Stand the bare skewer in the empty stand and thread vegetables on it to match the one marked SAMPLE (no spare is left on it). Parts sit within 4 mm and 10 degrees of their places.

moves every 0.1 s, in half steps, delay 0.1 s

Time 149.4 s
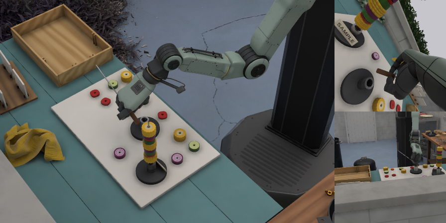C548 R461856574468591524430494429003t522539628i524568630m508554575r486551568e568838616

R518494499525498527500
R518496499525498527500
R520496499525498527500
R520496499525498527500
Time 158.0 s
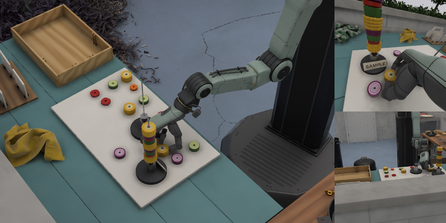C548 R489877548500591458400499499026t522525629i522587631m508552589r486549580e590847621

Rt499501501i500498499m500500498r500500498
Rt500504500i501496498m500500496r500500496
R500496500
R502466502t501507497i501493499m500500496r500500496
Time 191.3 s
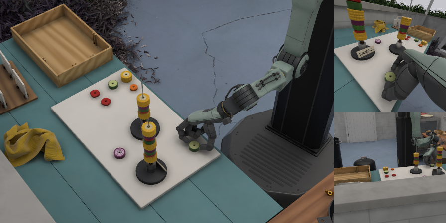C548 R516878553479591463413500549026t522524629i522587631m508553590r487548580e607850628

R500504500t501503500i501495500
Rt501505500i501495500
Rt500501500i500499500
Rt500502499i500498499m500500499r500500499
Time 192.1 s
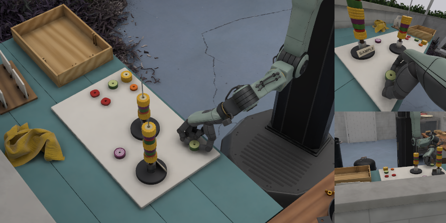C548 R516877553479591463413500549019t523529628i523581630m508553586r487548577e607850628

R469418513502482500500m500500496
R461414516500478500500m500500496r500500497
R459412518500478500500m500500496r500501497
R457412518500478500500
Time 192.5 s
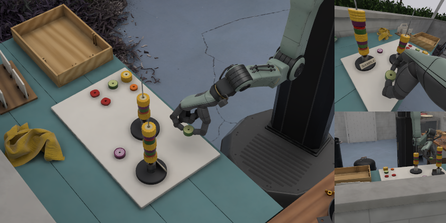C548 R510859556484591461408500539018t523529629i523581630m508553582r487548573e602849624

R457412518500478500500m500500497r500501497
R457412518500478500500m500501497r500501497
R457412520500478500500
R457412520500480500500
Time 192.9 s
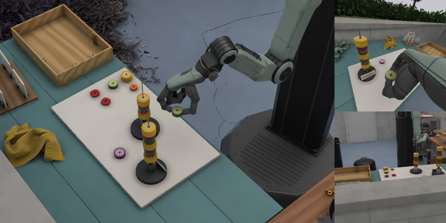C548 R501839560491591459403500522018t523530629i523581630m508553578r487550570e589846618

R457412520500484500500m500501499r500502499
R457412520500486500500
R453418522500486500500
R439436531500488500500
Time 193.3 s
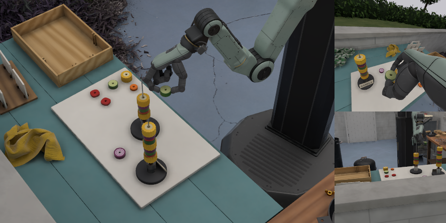C548 R492819564496591458400500509019t523530629i523581630m508554576r486552568e570838613

R428458539500490500500
R432484539500492500500
R445502531
R471506515500498502500
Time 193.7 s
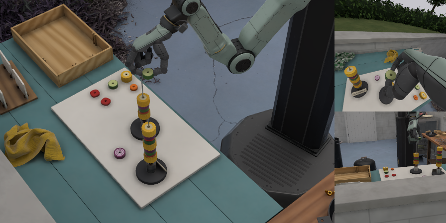C548 R477810572500591458400501500019t523530629i523581630m508555576r487552568e554830616

hold
R502502500
hold
hold
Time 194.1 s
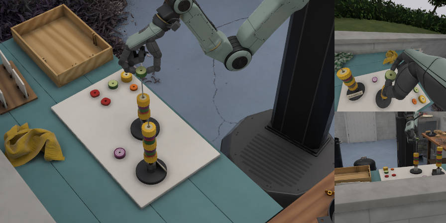C548 R474810574500591458400500499019t523530629i523581630m508555576r487552568e553829617

hold
R500512500
R500526500
R500530500
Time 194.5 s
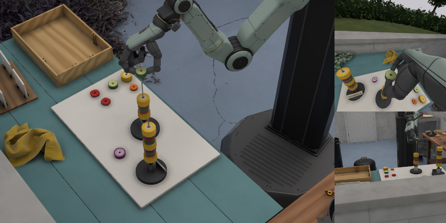C548 R474812574500591458400500499019t523530629i523581630m508555576r487552568e554830618

R502532500
R500544500
R500560500
R502570500
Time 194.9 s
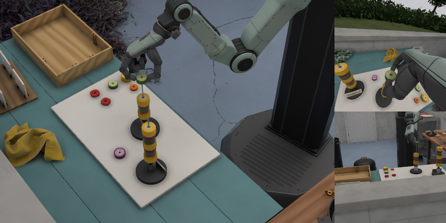C548 R474820574500591458400500499019t523530629i523581630m508555576r487552568e559833619

R502574500
R500560500
R500542500
R500522502
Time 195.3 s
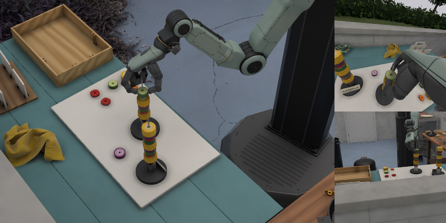C548 R474835574500591458400500499019t523530629i523581630m508555576r487552568e567839622

hold
hold
hold
R500498498t499503499i501495499
R500496498t500501500i500498500
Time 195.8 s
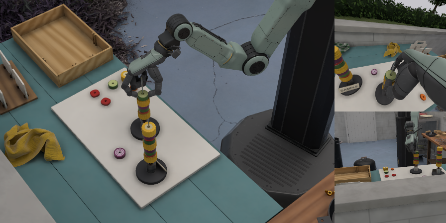C548 R474837574500591458400500499019t523530629i523581630m508555576r487552568e569840622

R500496500t500499500i500501500
R500494506
R501494530t500499499
R497496556t500499500i500501500
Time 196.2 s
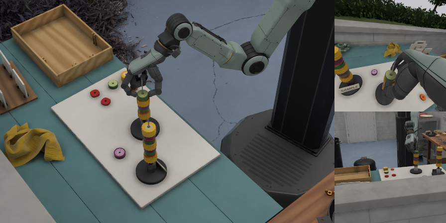C548 R474837574500591458400500499021t523529629i523583631m508555576r487552568e569840622

R483506569t500496500i500503499
R467518572t499493501i499507500m500499504r500499503
R447534563t497492505i498509504m500498508r500499506
R434544553t498495504m500498509r500499506
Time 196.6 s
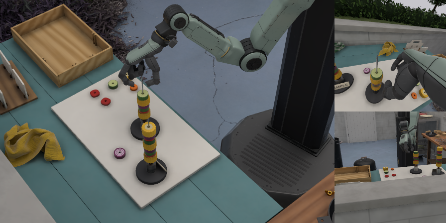C548 R470838588500591458400500499026t523525629i523586630m508554577r487552568e568840628

R430548551500500500500m500499508r500499506
R430546551m500500506r500498505
R430546551r500498505
R430546551
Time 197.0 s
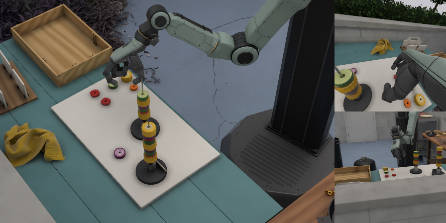C548 R455848600501591458400501499033t521520633i521592635m508552587r487550576e561837633

R428548549m500500501
R428548549r500500501
R430546549500502502500
R434544549
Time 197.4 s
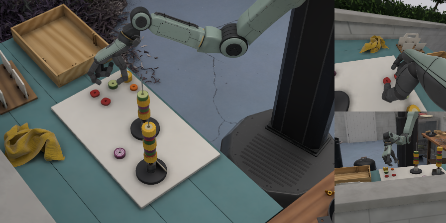C548 R439859611501591458400501499033t521520633i521592635m508552589r487548579e552830638

R442538543
R453530532
R473518517
R492506504
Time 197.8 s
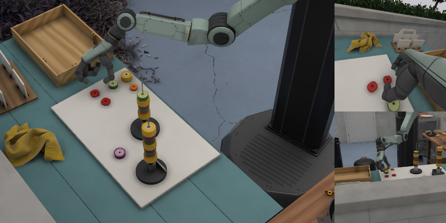C548 R427867621501590457400501499033t521520633i521592635m508552589r487549580e542822642

hold
hold
R500500498500500500500
hold
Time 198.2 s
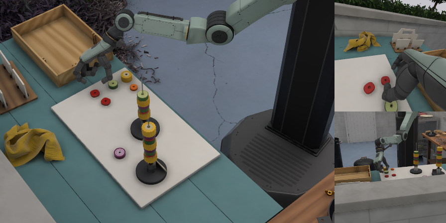C548 R426868622500591458400500499033t521520633i521592635m508552589r487549580e541821642

R498508496t501503496i501497496
R500528490t501505496i501495496
R499542484
R499546482i500496499
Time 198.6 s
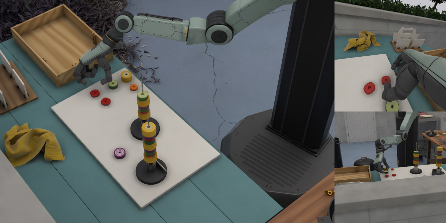C548 R425871621501590457400500499029t522523630i522590631m508552589r487549580e541821642

R499540486t500501499i500496499
R500530494t501501500i501495500
R500518500t501502500i501495500
R500508500t500505500i500495500
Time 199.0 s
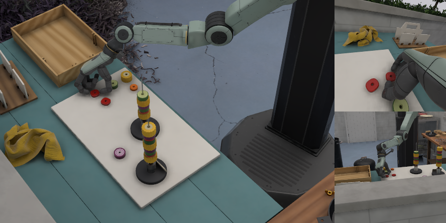C548 R425879618501590457400500499024t522525629i522584630m508552589r487549580e540820641

Ri500495500
Rt500504500i501495500
Rt500499500i500499500
Rt500501499i500498499m500500499r500500499
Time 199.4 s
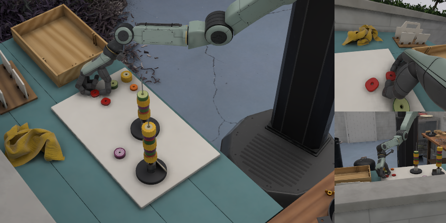C548 R425880618500590457400500499018t522529629i523580631m508552589r487549580e540820641

R504486498t500504498i500496497m500500496r500500496
R508454494i501496498
R517428483500496500500t500503499m500500496r500500496
R532418466500492500500t500502499m500500496r500500497
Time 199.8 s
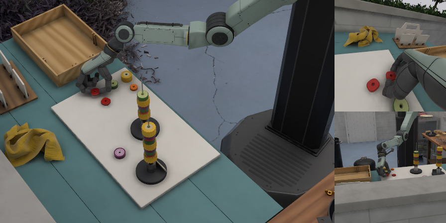C548 R426876617500591457400500499016t523530628i523579630m508552586r487549577e542822640

R546420454500488500500t500503499i501495499m500500496r500500497
R552420448500488500500i501494499m500500496r500500497
R552420448500488498500t500504499i501494498m500500496r500501497
R552420448498486498500i501493497m500500496r500501497
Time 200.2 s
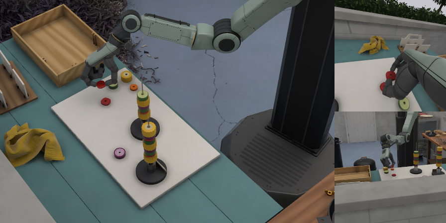C548 R435858609502591458400499493015t523531629i524579631m508552582r487549573e547827637

R552420450498486498500m500500497r500501497
R554420447500486498500m500501497r500501497
R554420447500486498500
R554418449498488498500
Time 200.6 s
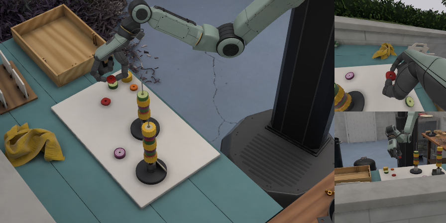C548 R447841597506591459401499484015t523531629i524579630m508553577r487550569e550829633

R552418452498488498500m500501499r500502499
R554418451500486498500
R554418451500486498500
R556420449500486498500
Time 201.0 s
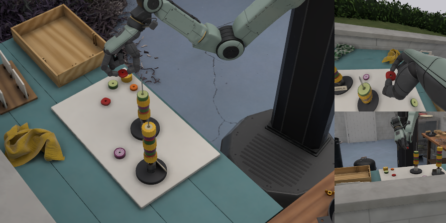C548 R459823587510591459403499475016t523531629i524579630m508554576r487552567e548827629

R558440451500486498500
R554474451498488498500
R542498462498492498500
R521502481
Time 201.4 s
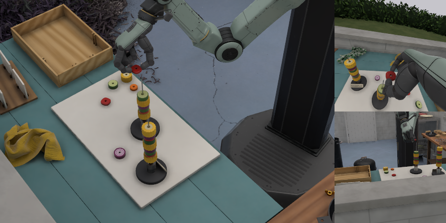C548 R471811576514591460406500467016t523531629i524579630m508554575r487552567e547825623

Rt500503498i501495498
Rt499501499i500496499m500500501r500499500
Rt499500499i500497499m500499502r500499502
R500506500m500499503r500498503
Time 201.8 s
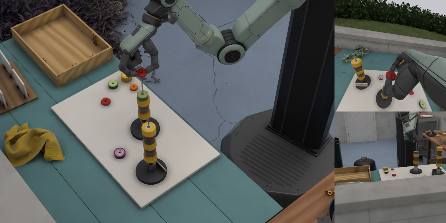C548 R474812574515590460406500465016t523532629i524579631m508554576r487552567e548826622

R500520500m500499503r500499503
R500532500t500501499m500500503r500499502
R500538500
R500546500
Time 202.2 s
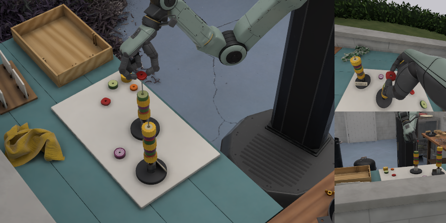C548 R474816574515590460406500465016t522530629i523579631m508553579r487550570e550828623

R500566500
R500574500
R502564502
R500542502r500500501
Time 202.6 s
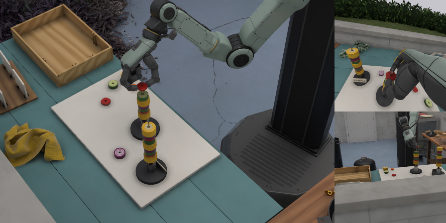C548 R474829574515590460406500465017t523530629i523579631m508553580r487550571e557833624

R500518500
hold
hold
hold
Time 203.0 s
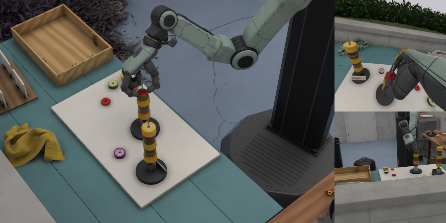C548 R474835574515590460406500465017t523530629i523579631m508553580r487550572e560835625

R500498500t500501500i500498500
R500496500t500501500i500499500
R500496500t500499500i500501500
R498494504
R489494531t500498499i500501499
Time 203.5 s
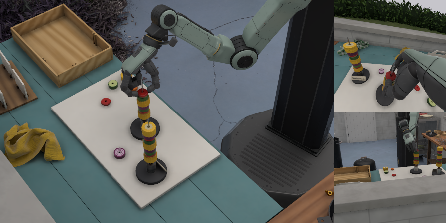C548 R474834574515590460406500465017t523530629i523580631m508553580r487550572e560835625

R474492553502498502500t500498500i500501500
R454486536510496504500t500495500i500505500
R436478499518494507500t499493502i499509500m500499504r500499504
R426472459525492513500t496491508i498511505m500499506r500499506
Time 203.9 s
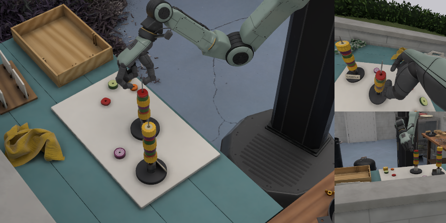C548 R468832582514592463407500464021t523527629i523582631m508553580r487550572e555832627

R427474433527490517500t497492509i497509507m500500507r500499506
R438488417529490517500t496496505m500500505r500499504
R456506412529492517500t498499501i499502503m500500503
R482540423529490519500m500500502
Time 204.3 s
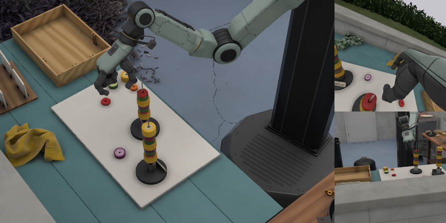C548 R452828570507598482410499457037t519517637i520594637m508553587r487549578e542820616

R503572438529490519500r500500501
R516592447529490519500t502500500
R520598449529490519500
R520602449529490517500
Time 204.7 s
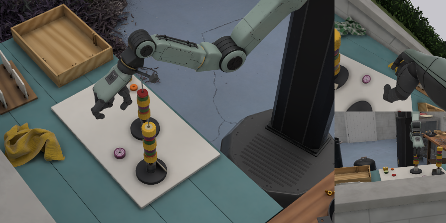C548 R450841557496600505414498450036t518518637i520595638m508553589r487548579e547821606

R520600449529490517500
R518588455525490515500
R514570463519492513500
R509540480
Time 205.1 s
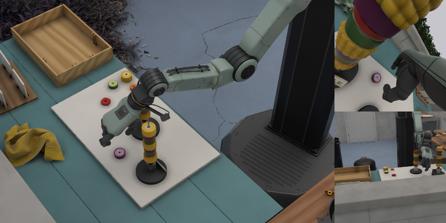C548 R453862547484596524418500443036t520518637i520595638m508553589r487548580e555825599

R506512494502498504500
R502500500
R502500500500500500500
R500504500t501502497i501498497
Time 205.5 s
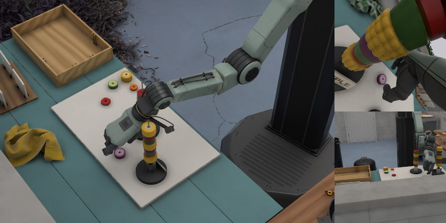C548 R454867545480594528419500442036t520518637i520595638m508553589r487548580e558826598

R496522504t502505492i502495492
R493540512
R491546514t501504495i501496495
R491544512498500498500t501503499i501496499
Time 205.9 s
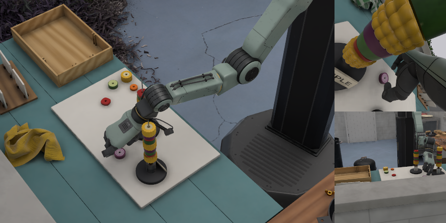C548 R453871546480594528419500442030t521522630i522590631m508553589r487548580e558826599

R494534508i500495500
R498524504t500502500i500495500
Ri500495500
Rt500504499i501495500
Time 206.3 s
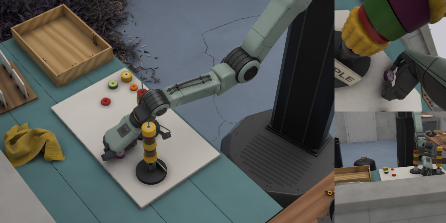C548 R452879548481594528419501442024t522525629i522585630m508553589r487548580e557826600

R500500500t500505500i500495500
Rt500501499i500499499
Rt500503499i500497498m500500498r500501498
R502498500500502500500t501505498i501495498m500500496r500500496
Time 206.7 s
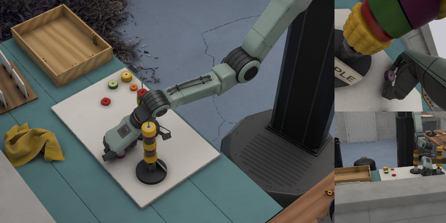C548 R452879548481594528419500442021t522527629i523582631m508553589r487548580e557827600

R512482503500506500500
R528468509500512500500t500505499i501493498m500500496r500500496
R551480514500522500500t500505499m500500496r500500497
R571500519502532500500m500500496r500500497
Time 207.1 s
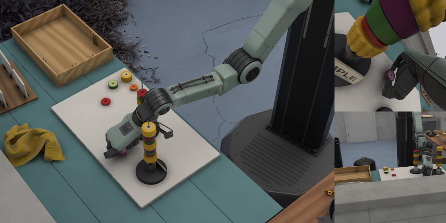C548 R455876549482594528416500446019t523529628i523582630m508553585r487548576e560828600

R581510522502538500500m500500496r500501497
R583510524502540500500
R583510524502538500500m500500496r500501497
R581508520502538500500
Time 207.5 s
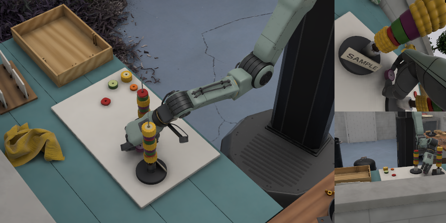C548 R472877554490594532405500470019t523529629i523582630m508553580r487549572e572836602

R572502509502538498500m500500497r500501497
R564496495502538498500m500501498
R551490480502538498500
R539490470502536498500r500501499
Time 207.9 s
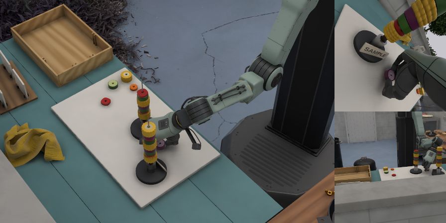C548 R489877556499594533400500498019t523529629i523582630m508553577r487550569e579839602

R525504473502524498500
R515522483502512500500
R508518494
R502506500500500498500
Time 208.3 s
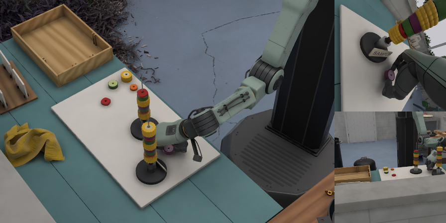C548 R495879551505594534401500517019t523530629i523582630m508554576r487551568e578836595

hold
hold
R500498500t500503499i501495498
R500496500t500501500i500498500
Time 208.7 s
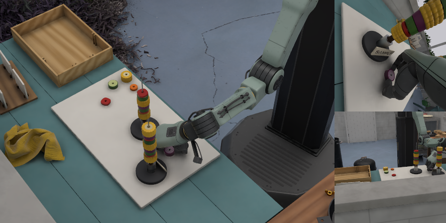C548 R496879551506594534401501517019t523530629i523582630m508554576r487551568e578836595

R500496500t500499500i500501500
R500492500
R500474500t500499499
R500458500496500502500t500499500i500500499
